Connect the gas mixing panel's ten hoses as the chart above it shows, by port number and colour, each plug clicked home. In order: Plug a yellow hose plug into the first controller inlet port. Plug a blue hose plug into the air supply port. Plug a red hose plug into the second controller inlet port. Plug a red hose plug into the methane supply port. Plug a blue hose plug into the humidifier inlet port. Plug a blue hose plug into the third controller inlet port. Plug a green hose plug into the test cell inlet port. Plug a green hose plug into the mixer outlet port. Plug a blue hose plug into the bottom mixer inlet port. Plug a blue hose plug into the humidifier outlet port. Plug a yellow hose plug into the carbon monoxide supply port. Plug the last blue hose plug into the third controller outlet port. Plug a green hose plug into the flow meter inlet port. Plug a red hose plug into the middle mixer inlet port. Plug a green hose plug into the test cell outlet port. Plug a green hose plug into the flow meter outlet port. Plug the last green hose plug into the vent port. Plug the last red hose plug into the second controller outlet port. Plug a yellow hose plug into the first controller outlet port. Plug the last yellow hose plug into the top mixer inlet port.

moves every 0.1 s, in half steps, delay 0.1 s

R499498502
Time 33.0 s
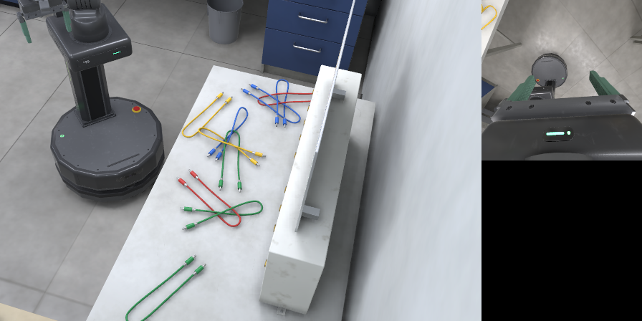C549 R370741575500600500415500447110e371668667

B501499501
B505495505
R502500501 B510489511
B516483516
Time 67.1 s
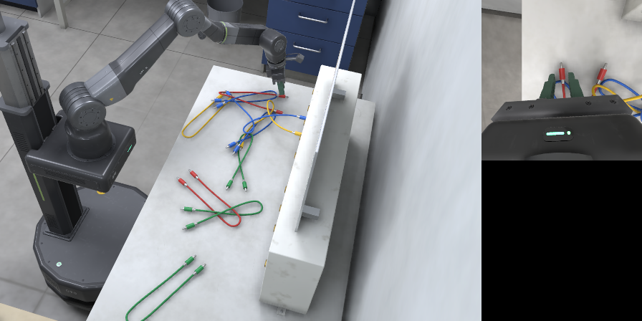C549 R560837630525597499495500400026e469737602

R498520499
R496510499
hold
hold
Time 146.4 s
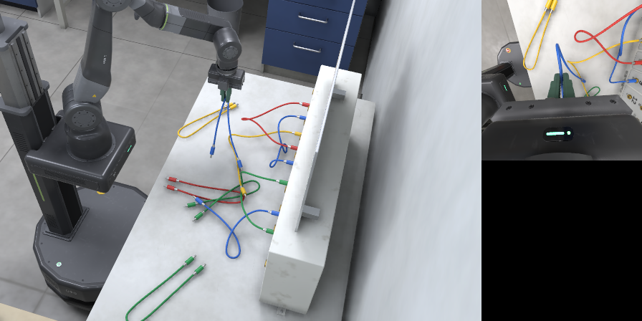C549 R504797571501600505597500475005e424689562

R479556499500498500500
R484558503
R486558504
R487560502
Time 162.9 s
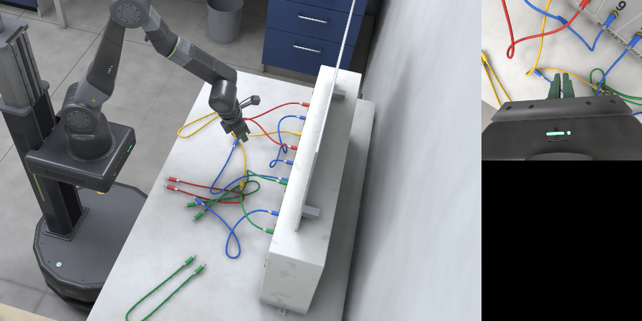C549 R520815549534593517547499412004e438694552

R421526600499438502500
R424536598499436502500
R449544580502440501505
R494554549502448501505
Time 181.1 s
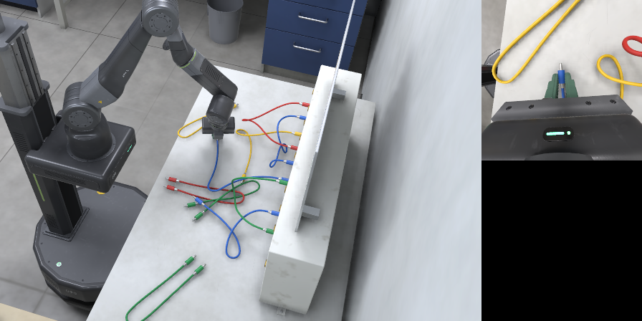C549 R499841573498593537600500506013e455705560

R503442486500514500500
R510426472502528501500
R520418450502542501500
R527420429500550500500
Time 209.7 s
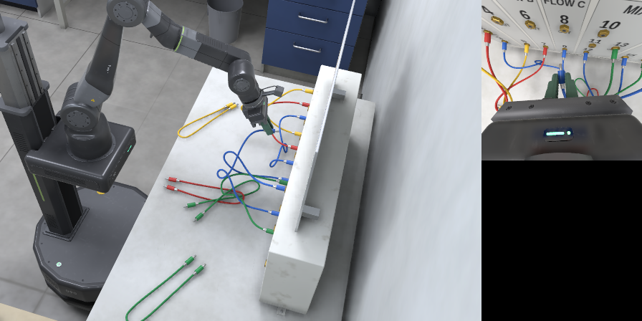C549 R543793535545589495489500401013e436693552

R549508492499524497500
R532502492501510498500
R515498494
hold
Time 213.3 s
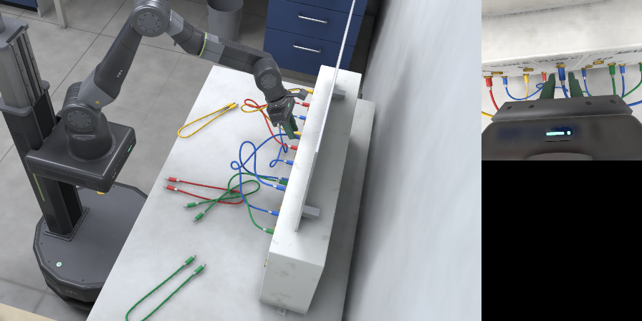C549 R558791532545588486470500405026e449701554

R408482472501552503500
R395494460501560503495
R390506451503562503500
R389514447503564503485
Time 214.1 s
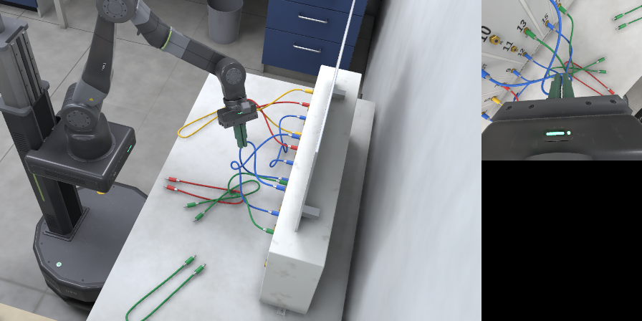C549 R513793513515591460406500465003e428690551

R399546444502562501500
R403550445502562501500
R406556448504562501500
R411562450504560501500
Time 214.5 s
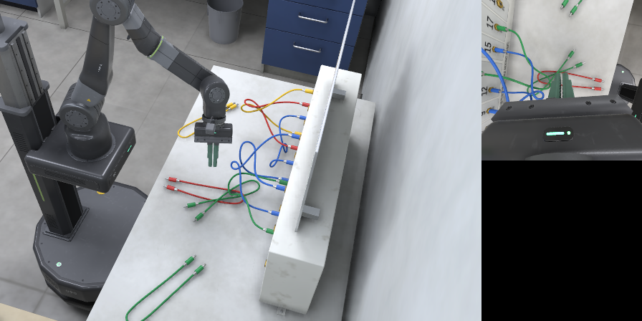C549 R491804501496592460401501512003e429690546

R418572455502560501500
R429580461503558499500
R462584468503550499500
R501578473500540500500
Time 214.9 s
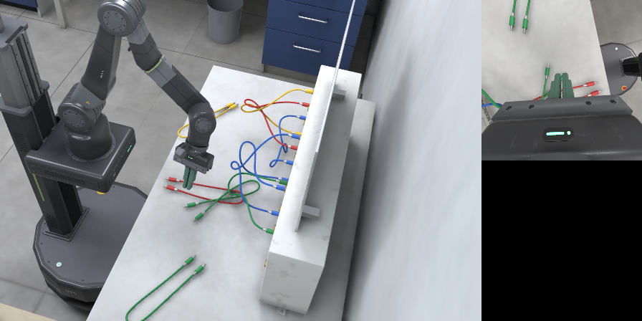C549 R475818492481592467414500550003e435694540

R540552476500522500500
R560524479
R554508485
R537502492
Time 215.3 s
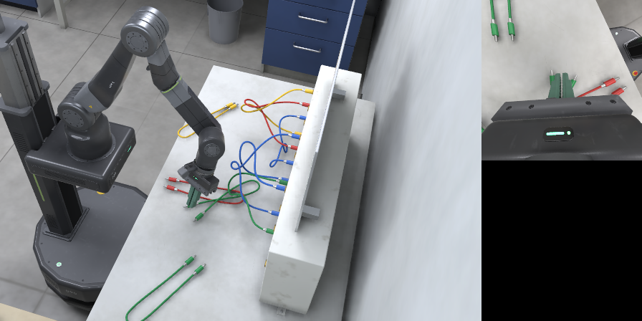C549 R482831486475593472425500566003e450703533

R518500498
hold
hold
R500508500500502500523
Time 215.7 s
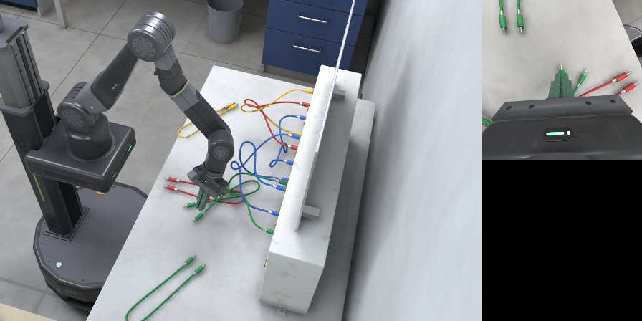C549 R487831485475593472425500566003e453705532

R501520498
R503526499
R502526501
R499526502501502498500
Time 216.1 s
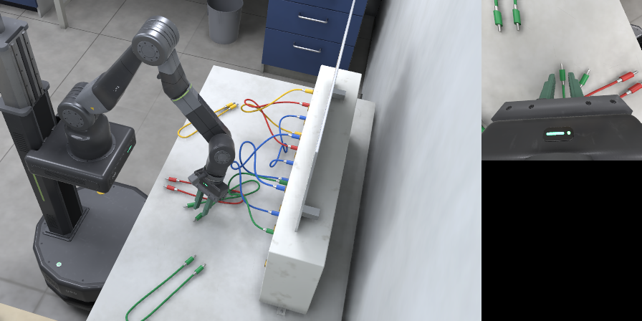C549 R488836485475593472425499566026e456708531

R497524501
R498522499
R500520500
hold
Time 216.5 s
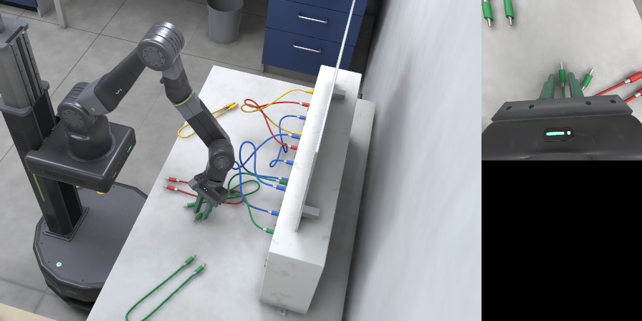C549 R488841485475593473426500567026e459711530

R499502502
R497500501498500499474
hold
hold
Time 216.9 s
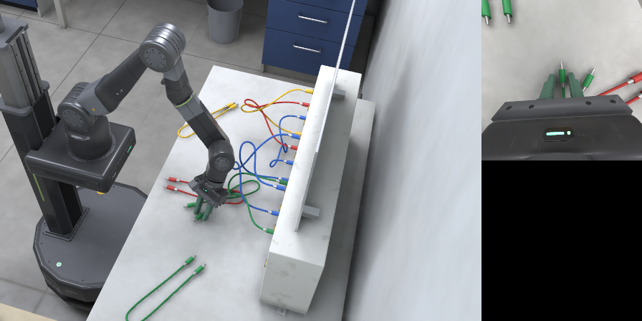C549 R488842485475593472426500567026e460712530

hold
hold
hold
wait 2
R497480501
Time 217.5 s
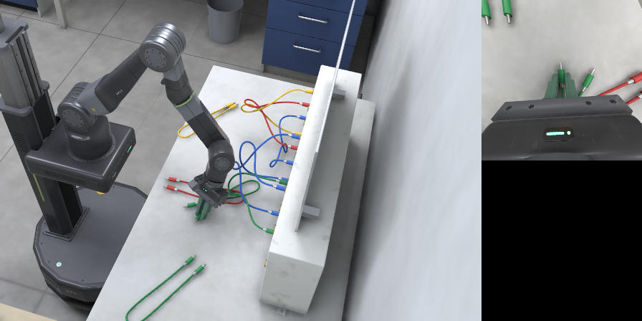C549 R488842485475593472426500567013e460712530

R493462502
R471458509
R446460515
R428464519500496500500
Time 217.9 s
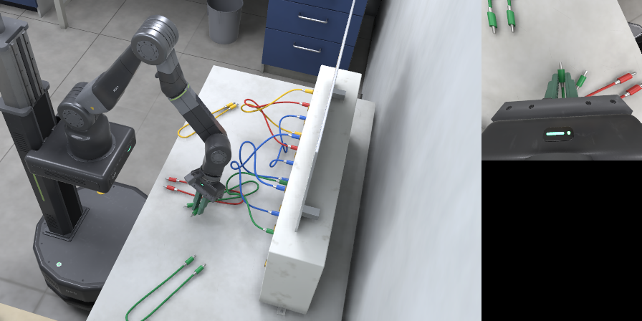C549 R482834487475593472426501567013e452705532

R421466519499490502500
R440446513499472502500
R468420508500452500500
R489406501500440500500
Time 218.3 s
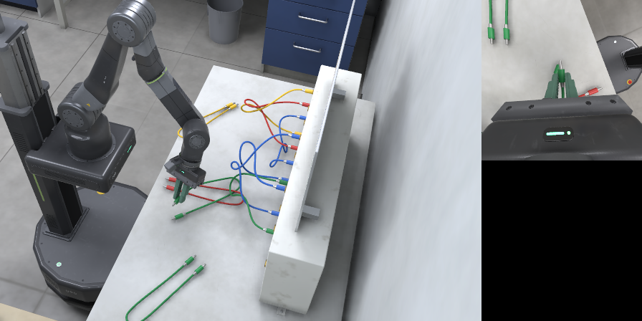C549 R470824489480593468416500554013e440697536

R506404496499434502500
R513402494499432502500
R515402494499432502500
R515400494500434500500
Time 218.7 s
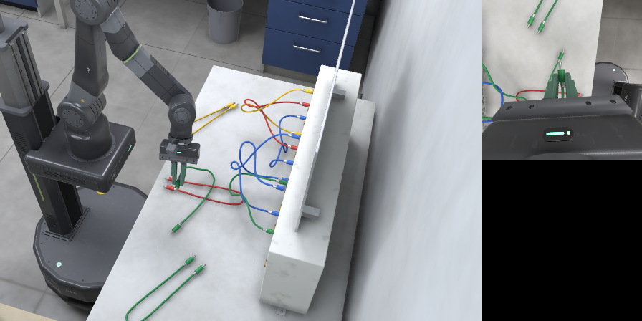C549 R471803489498592462400500506013e417687543

R518400496498434499500
R521396495498432499500
R525394494499432502500
R533390490499434502500
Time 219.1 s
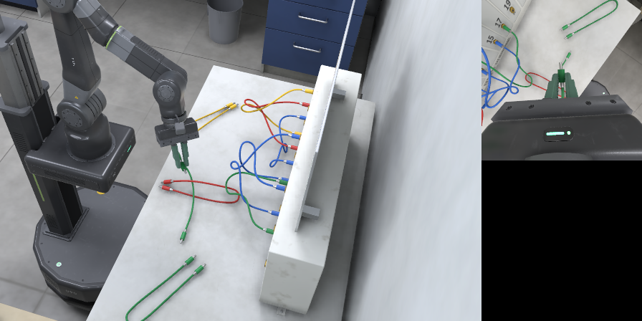C549 R475780487517592465410500456013e398683549

R541388487500436500500
R550390484500440500500
R562402479498446499500
R581446473500448500500
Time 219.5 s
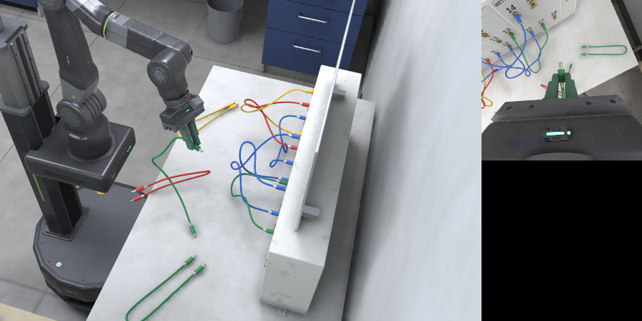C549 R485756484531592476440500420013e393683551

R593494469500450500500
R588544461500462500500
R570574452499478497500
R553586438499488497500
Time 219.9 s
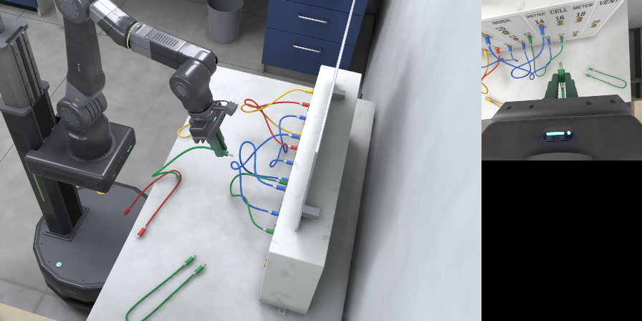C549 R504758476537592488468500405013e409685542

R543586426
R535588423
R529592428
R525598441
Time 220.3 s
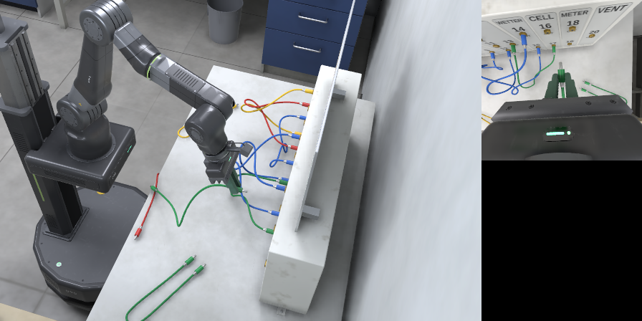C549 R514777460538592489472500404013e426692529

R522604455
R518606472
R514610484
R513610494
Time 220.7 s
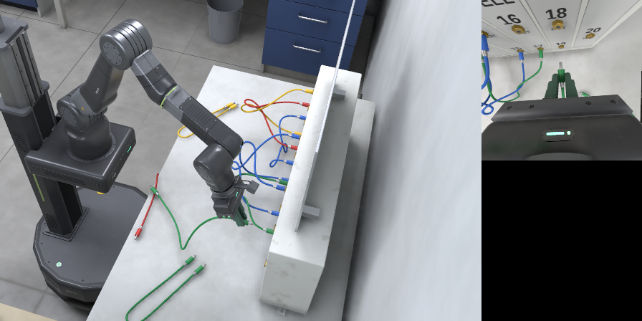C549 R519800451538592489472500404013e439701518

R511608498
R518594498
R525576496
R530544493
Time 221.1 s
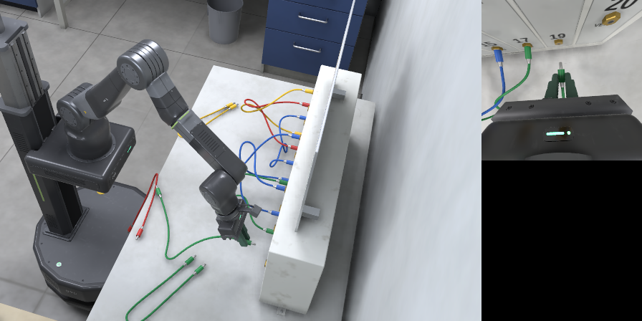C549 R523823449538592489472500404013e449711511

R528514493
R518498498
hold
R499498502
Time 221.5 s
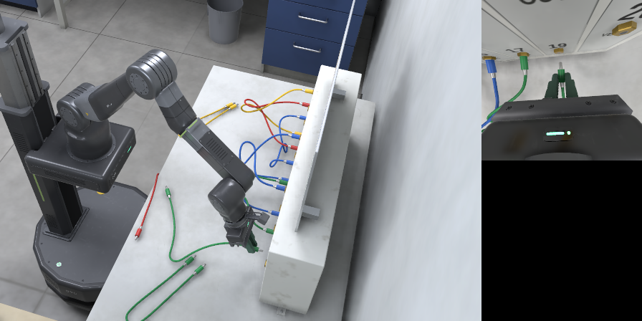C549 R528827448538592489472500404013e455716508

hold
hold
R509498499500498500500
R520498496500496500500
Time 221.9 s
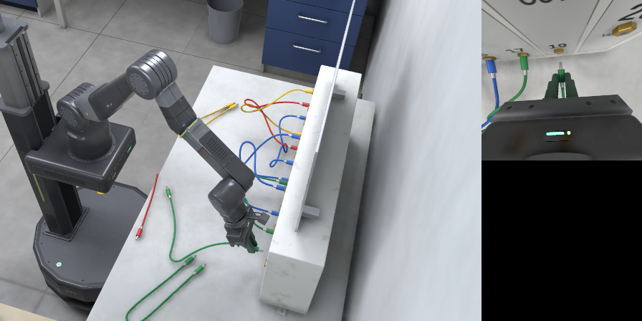C549 R529827447538592489472500404013e455717508

R523498495500496500500
R520496496
R520496496
R523498495
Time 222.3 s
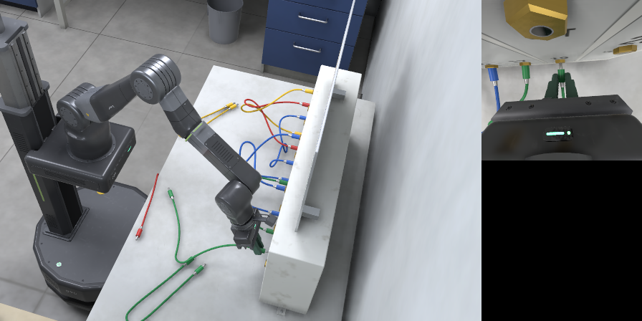C549 R533827446538592490474500403013e457719507

R525498494
R525500494
R523500493
R517500495498500495500
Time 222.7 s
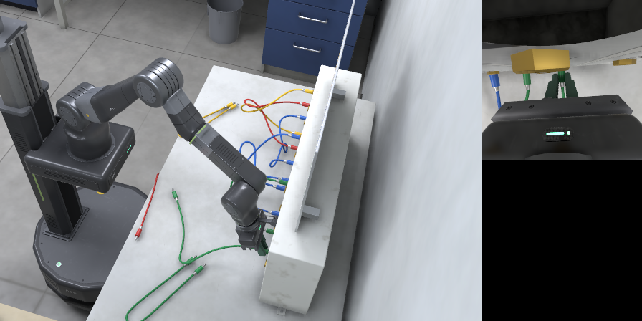C549 R536827446536593491474501403013e460722506

hold
hold
hold
R506498500
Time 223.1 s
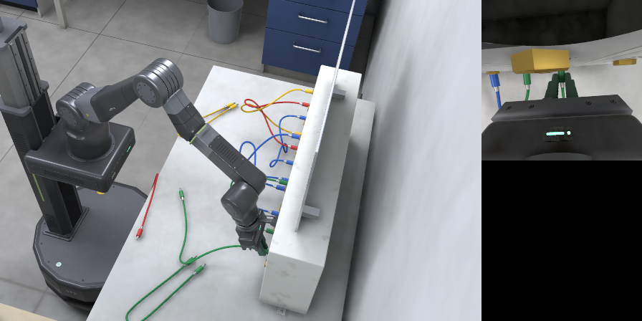C549 R536827446537593491474501403013e460722506

R497498501
R495498502
hold
R497498503
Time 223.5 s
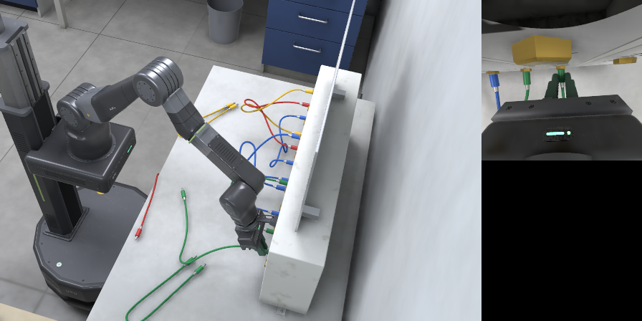C549 R536827446538592489474500403013e459721507

hold
hold
hold
hold
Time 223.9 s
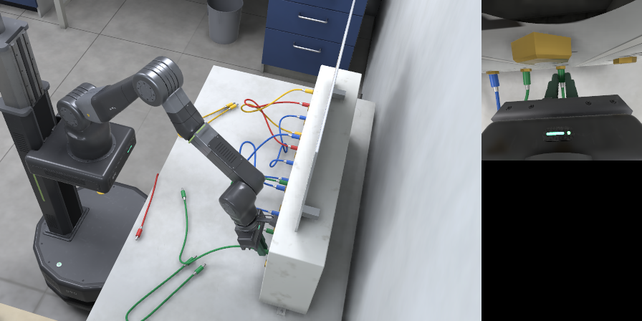C549 R536827446539592489474500403013e459721507

hold
hold
hold
hold
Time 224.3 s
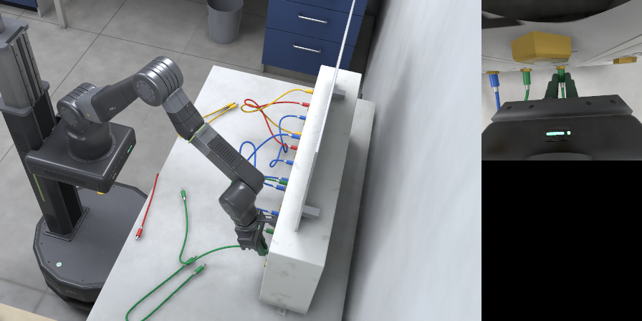C549 R536827446539592489474500403013e459721507

hold
hold
hold
hold
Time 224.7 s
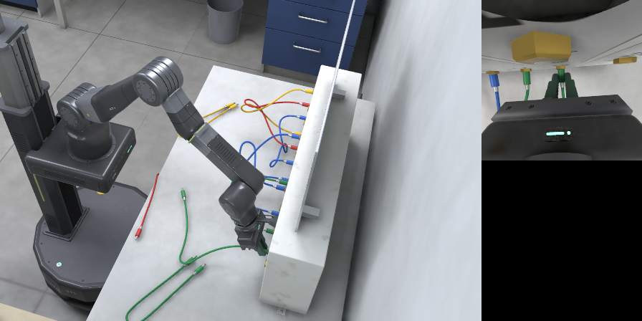C549 R536827446539592489474500403013e459721507

hold
hold
hold
hold
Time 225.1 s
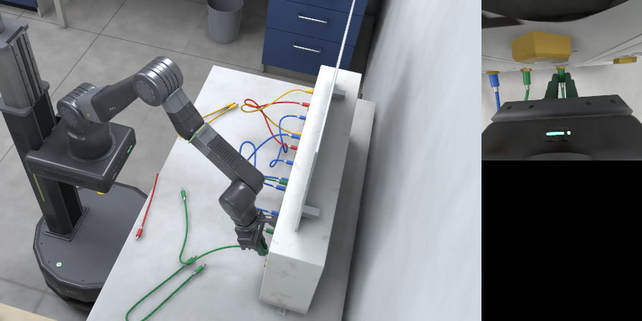C549 R536827446539592489474500403013e459721507

hold
hold
hold
hold
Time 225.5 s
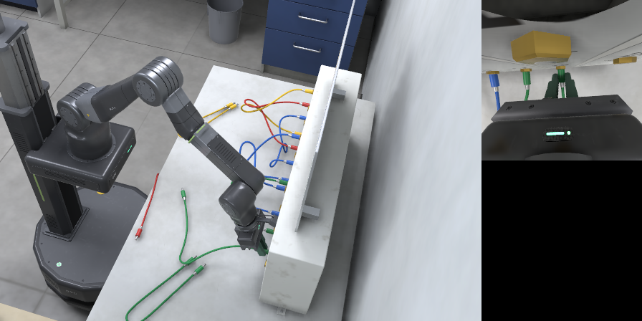C549 R536827446539592489474500403013e459721507

hold
hold
hold
hold
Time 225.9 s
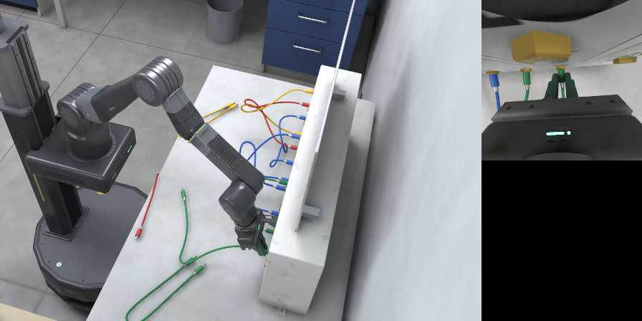C549 R536827446539591489474500403013e459721507

hold
hold
hold
hold
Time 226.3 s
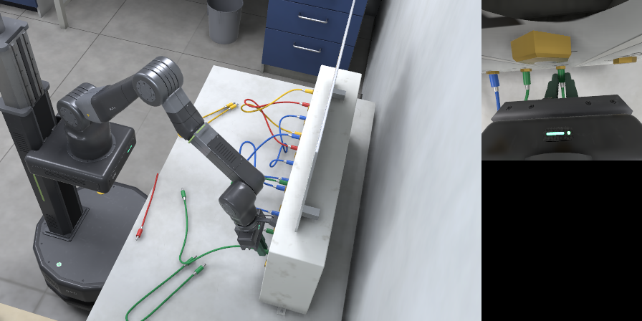C549 R536827446539591489474500403013e459721507

hold
hold
hold
hold
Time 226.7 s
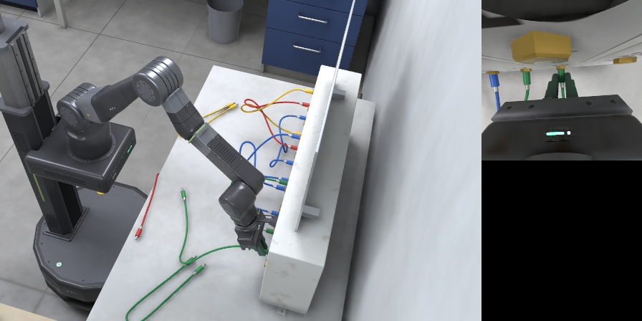C549 R536827446539591489474500403013e459721507

hold
hold
hold
hold
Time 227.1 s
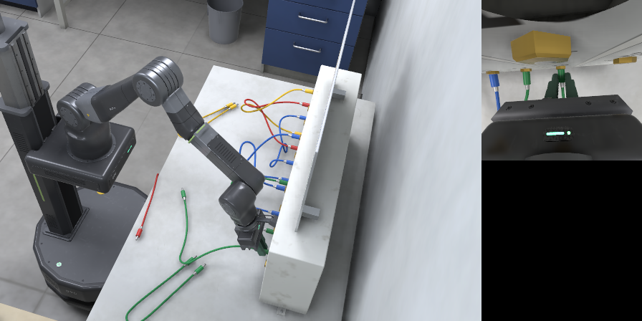C549 R536827446539591489474500403013e459721507

hold
hold
hold
hold
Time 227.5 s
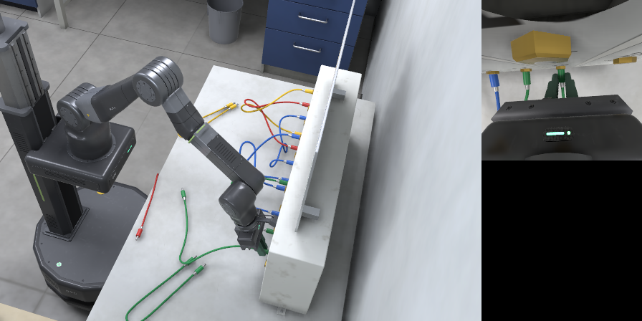C549 R536827446539591489474500403013e459721507

hold
hold
hold
hold
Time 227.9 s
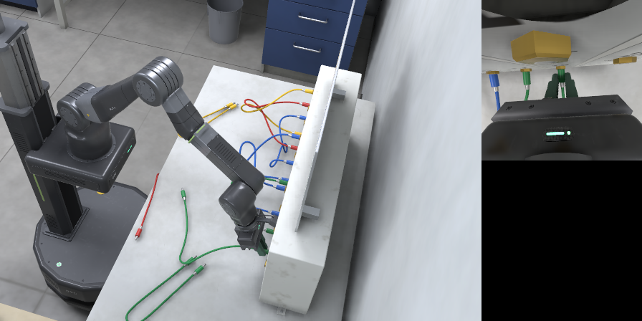C549 R536827446539591489474500403013e459721507

hold
hold
hold
hold
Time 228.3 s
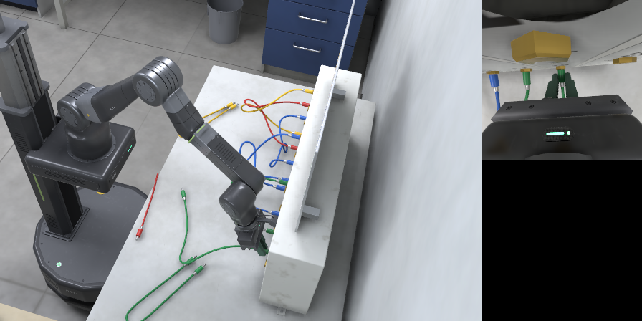C549 R536827446539591489474500403013e459721507

hold
hold
hold
hold
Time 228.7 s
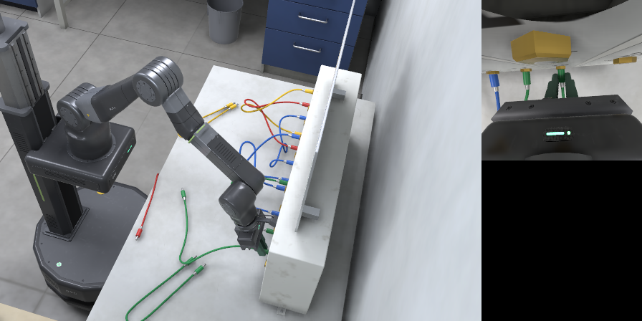C549 R536827446539591489474500403013e459721507

hold
hold
hold
hold
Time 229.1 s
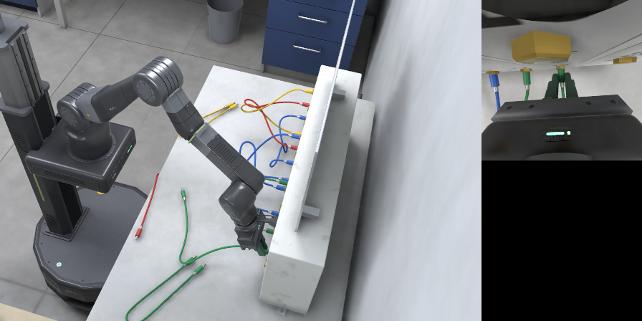C549 R536827446539591489474500403013e459721507

hold
hold
R495498502500500500513
hold
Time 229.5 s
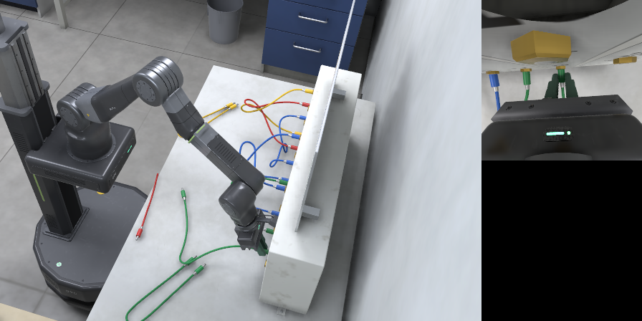C549 R536827446539591489474500403013e459721507

hold
hold
hold
hold
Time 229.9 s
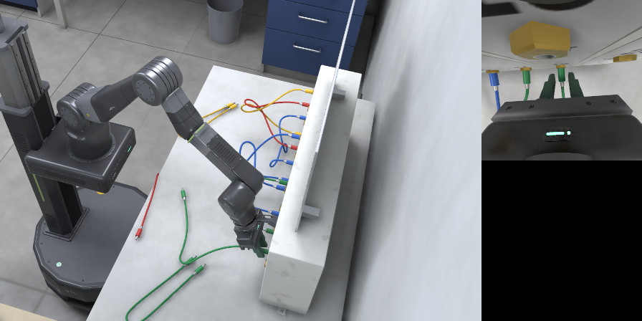C549 R535827446539591489474500403026e458721507

R495490502
R490476505
R472466507500508500500
R445466513500524500500
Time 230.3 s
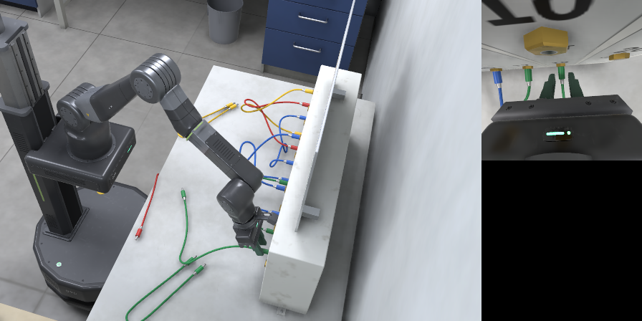C549 R534824446539591489473500404026e457719508

R419468519499538502500
R399476522499548502500
R388488525500554500503
R383496525502558501500
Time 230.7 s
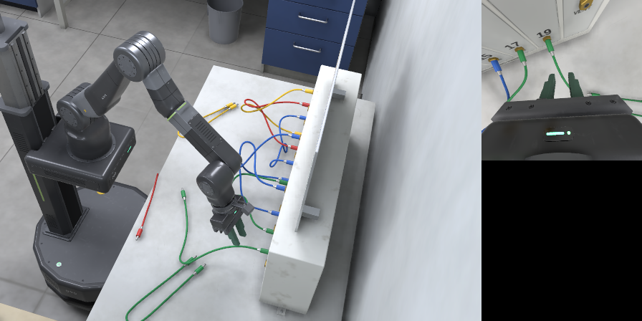C549 R515818450533592478445500417026e447707514

R383504527501558503504
R383508527499558502500
R383512527500558500505
R383516527502560501500
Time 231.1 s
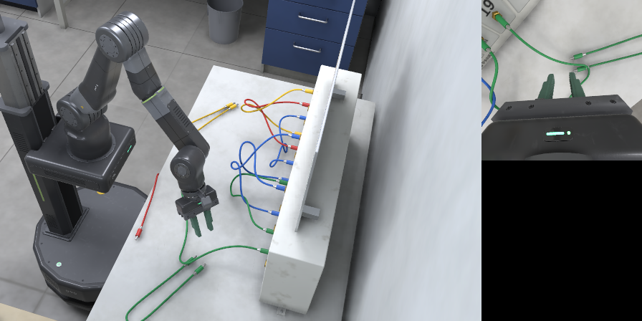C549 R486820457519592466412500453032e434697522

R383520527502560501500
R383524527500562500500
R385526528500564500500
R391526528502564501500
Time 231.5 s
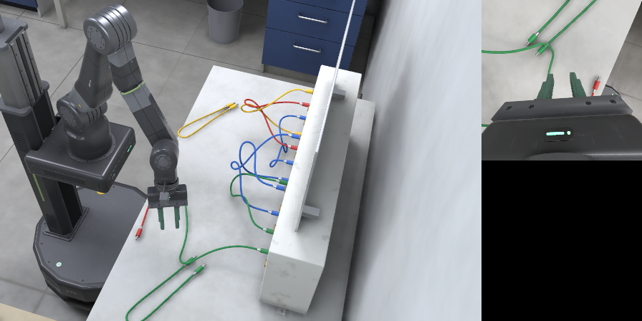C549 R463824462503592462400500492032e429694523

R405524524502560501500
R426522519500550500500
R447518513500540500500
R470514508500528500500
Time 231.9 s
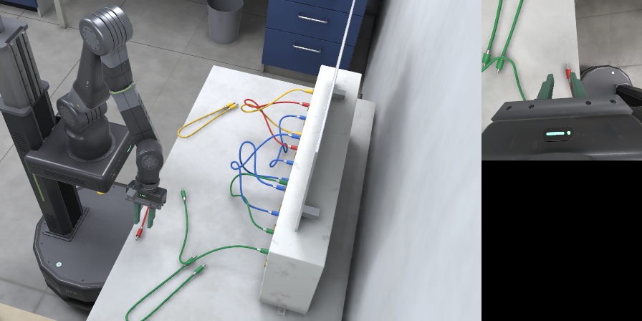C549 R443830467487593465407501536032e427694521

R485508506500516500500
hold
hold
hold
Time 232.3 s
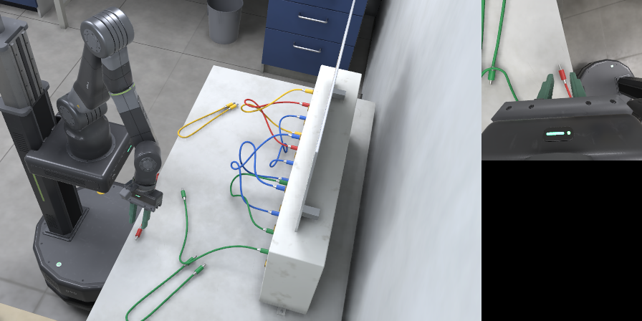C549 R441831468484593466410501543032e428695520

hold
hold
hold
hold
